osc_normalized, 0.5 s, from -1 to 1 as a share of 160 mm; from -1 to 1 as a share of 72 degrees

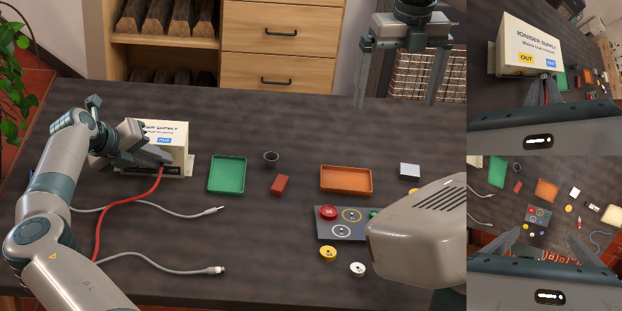R 699 -173 314, 0 0 -100, 0 -100 0, 128. L 884 243 59, 39 -67 -63, -13 -72 69, 17. Camera -367 334 1015, 79 -16 -60, -16 -99 5

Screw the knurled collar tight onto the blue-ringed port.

[0.001, -0.003, -0.001, 0.000, 0.000, 0.000, -1.00, 0.002, -0.005, -0.001, 0.467, -0.084, 0.000, 0.87]
